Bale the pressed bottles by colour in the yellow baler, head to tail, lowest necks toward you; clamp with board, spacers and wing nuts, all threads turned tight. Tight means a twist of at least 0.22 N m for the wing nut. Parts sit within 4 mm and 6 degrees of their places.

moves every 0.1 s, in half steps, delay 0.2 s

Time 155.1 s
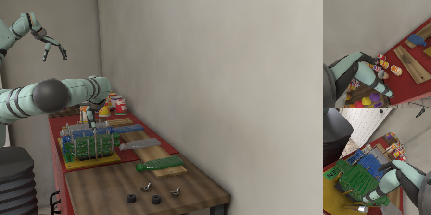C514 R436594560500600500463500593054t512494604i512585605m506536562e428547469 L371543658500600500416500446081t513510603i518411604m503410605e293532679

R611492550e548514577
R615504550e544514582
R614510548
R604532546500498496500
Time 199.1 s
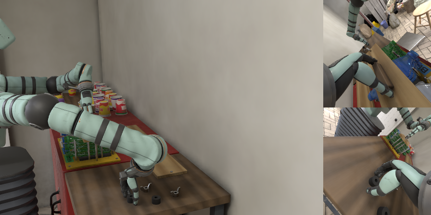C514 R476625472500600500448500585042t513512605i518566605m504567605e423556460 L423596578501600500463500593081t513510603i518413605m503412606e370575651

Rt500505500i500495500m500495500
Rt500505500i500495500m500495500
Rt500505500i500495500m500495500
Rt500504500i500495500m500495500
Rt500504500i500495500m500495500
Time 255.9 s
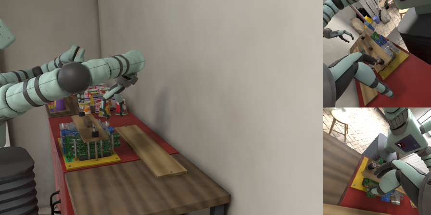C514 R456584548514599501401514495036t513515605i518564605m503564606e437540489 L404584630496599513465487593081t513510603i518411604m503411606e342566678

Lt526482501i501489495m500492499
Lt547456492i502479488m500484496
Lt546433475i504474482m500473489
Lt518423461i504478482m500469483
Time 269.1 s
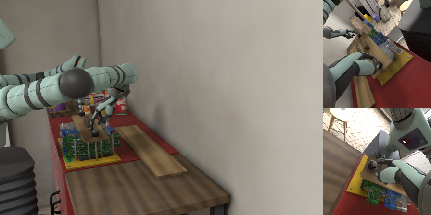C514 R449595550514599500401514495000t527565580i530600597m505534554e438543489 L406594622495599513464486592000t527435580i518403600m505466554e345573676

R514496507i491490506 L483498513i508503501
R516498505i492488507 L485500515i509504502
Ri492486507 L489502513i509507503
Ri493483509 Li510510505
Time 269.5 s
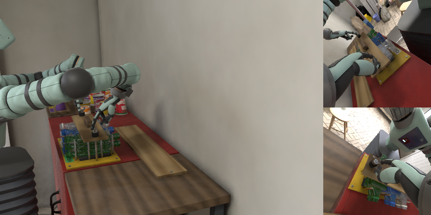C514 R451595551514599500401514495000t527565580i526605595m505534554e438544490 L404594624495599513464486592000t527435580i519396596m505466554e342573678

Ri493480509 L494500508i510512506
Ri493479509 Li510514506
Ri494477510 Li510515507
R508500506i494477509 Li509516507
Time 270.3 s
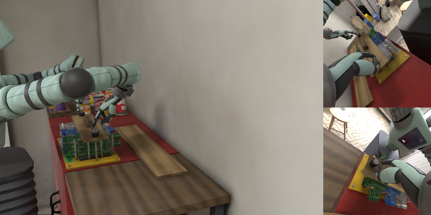C514 R452595551514599500401514495000t527565580i524603597m505534554e438543490 L404594624495599513463486592000t527435580i524399598m505466554e342573678

Ri495471509 Li507521507
Ri496470509 Li506522507
Ri496469510 Li506523507
R512502507i496468509 Li505523507
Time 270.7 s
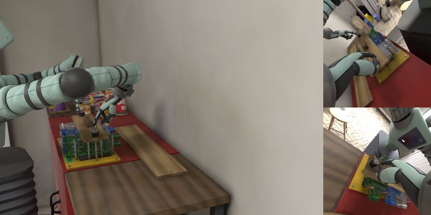C514 R452595550513599500401513495000t527565580i523601598m505534554e438544491 L404594624495599513463486592000t527435580i525401599m505466554e342573678

Ri496467509 Li505524507
Ri496467509 Li504525507
Ri496465508 L493502514i504526507
Ri496464508 L493502520i504527507
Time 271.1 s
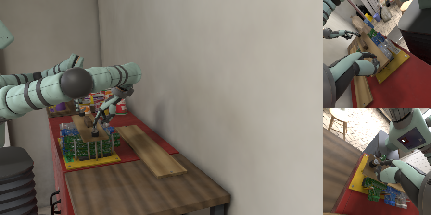C514 R452595550513599500401513496000t527565580i524599599m505534554e438544491 L404594624495599513463486592000t527435580i525403599m505466554e342573678

L495504526i503528507
Ri497464507 L495504526
Ri497464507 Li501529507
Ri497466507
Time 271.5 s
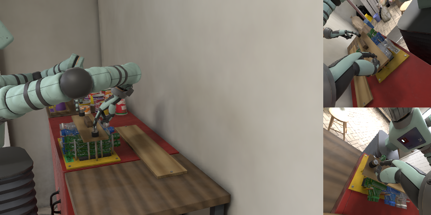C514 R451594550513599500401513496000t527565580i523597599m505534554e438544491 L404594625495599513463486592000t527435580i528402599m505466554e342573678

Li500530507
Ri497464507 Li499531507
Li499532507
R514504507 L495502518i498533507
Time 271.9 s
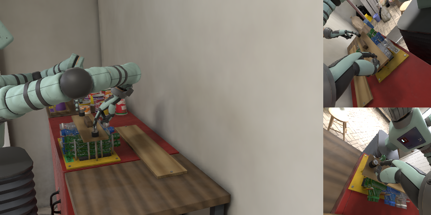C514 R451594550513599500401513496000t527565580i523597599m505534554e438544491 L403594625495599513463486592000t527435580i527403599m505466554e341573678

R508502506i498465507 L497502510i498533507
R502500506 L498500504i497534507
R498496506i497465505 L498496502i497534506
R498492504 L500492500
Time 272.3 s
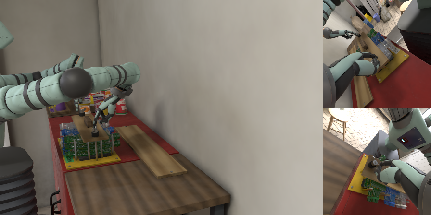C514 R450594550513599500401513496000t527565580i525593601m505534554e438543490 L404594624495599513463486592000t527435580i527407602m505466554e342573678

R498482504 L500484502e510496495
R498472504 L500472504i497527502
R500460502 L498462508i497525502
R504454500i497473502 L495456510i497523501
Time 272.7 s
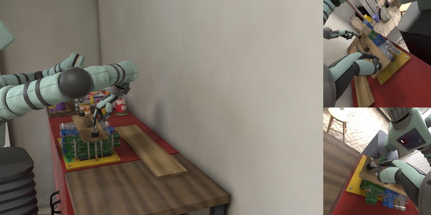C514 R449592551514599500401514496000t527565580i523587604m505534554e437542489 L405591623495599513464486592000t527435580i528415605m505466554e344571677

R504462492 L491464514i498508500
R501470480i501512499 L485468515i499485498
R500456460i502517498 L473454527
R499438444i502518498 L464436540i500487498
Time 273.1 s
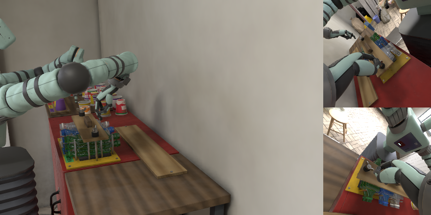C514 R450583548514599500401514496000t527564581i522572606m505534554e436539487 L403582627495599513465486593000t527436580i525425606m505466554e343565678

R499430440t500501499 L459430546i499490498
R501432444i501510497 L459434546i500491498
R502450458i501507497 L470452536i500492498
R501470474i501506498 L483470521
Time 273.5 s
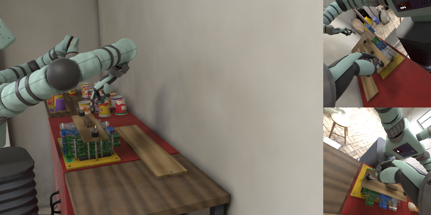C514 R450570536515599501401515496000t527565580i523587604m505534554e430535479 L395569635496599513465486593000t527435580i524412603m505466554e334556681

R503484488 L493484510i500498499
hold
L498498500
hold
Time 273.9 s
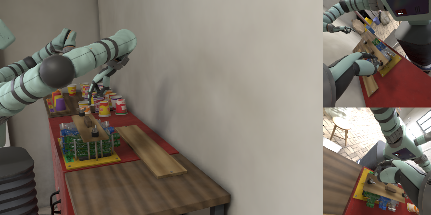C514 R451566533515599500401514496000t527565580i524593602m505534554e428533478 L393565638495599513465486593000t527435580i525408602m505466554e332553682

hold
hold
R496496500
hold
hold
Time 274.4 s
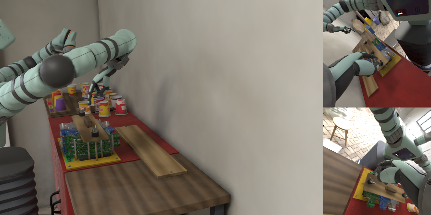C514 R451566533515599500401515496000t527565580i524593602m505534554e428533478 L393565638495599513465486593000t527435580i525408602m505466554e332553682

hold
Lt500505506i499501500m500501503
Lt498523520i497501502m500500520
Lt492548526i495502502m499478544
Lt487566518i494503502m499450547
Lt488551508
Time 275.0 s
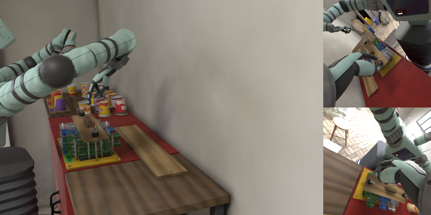C514 R451566533515599500401515496000t527565580i524593602m505534554e428533478 L393565638495599513465486593016t524463602i521408603m504461585e332553682

Lt491536498m500465510
Lm500481500
hold
Lt499504499
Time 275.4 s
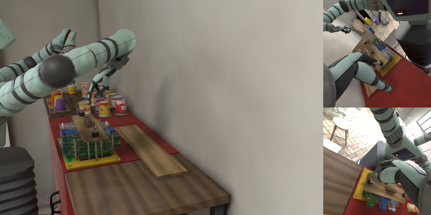C514 R451566533515599500401515496000t527565580i524593602m505534554e428533478 L393565638495599513465486593080t514507604i518411604m504416606e332553682

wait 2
Rt500495506i499499500m500499503
Rt498477520i497498501m500500520
Rt492452526i495497502m499522545
Rt487434518i495497502m499550547
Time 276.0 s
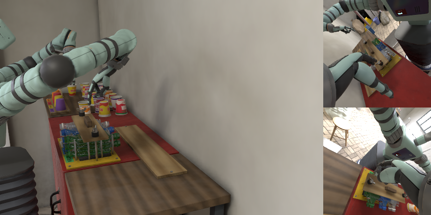C514 R451566533515599500401515496000t527563583i524592602m505533555e428533478 L393565638495599513465486593081t513511603i518411604m504411605e332553682

Rt488449508m499550532
Rt491464498i498499501m500535510
Rm500519500
hold
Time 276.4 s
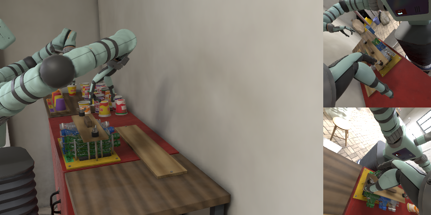C514 R451566533515599500401515496069t515502606i519589604m504577606e428533478 L393565638495599513465486593081t513511603i518411604m504411605e332553682

hold
hold
Rt500499500
hold
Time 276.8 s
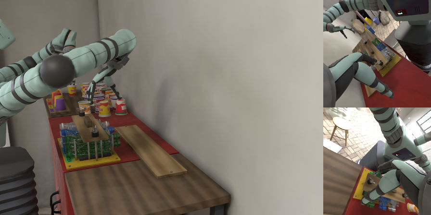C514 R451566533515599500401515496081t513490603i518589604m504589605e428533478 L393565638495599513465486593081t513511603i518411604m504411605e332553682

hold
hold
hold
hold
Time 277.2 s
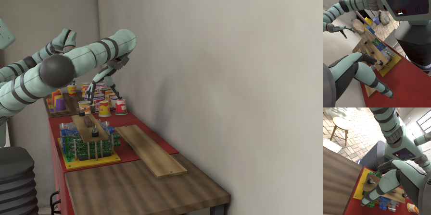C514 R451566533515599500401515496081t512489603i518589604m504589605e428533478 L393565638495599513465486593081t513511603i518411604m504411605e332553682

hold
hold
hold
hold
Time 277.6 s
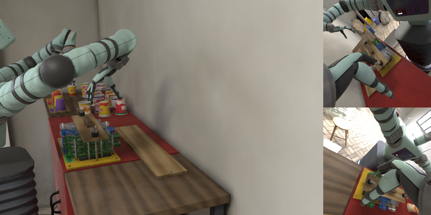C514 R451566533515599500401515496081t512489603i518589604m504589605e428533478 L393565638495599513465486593081t513511603i518411604m504411605e332553682

done
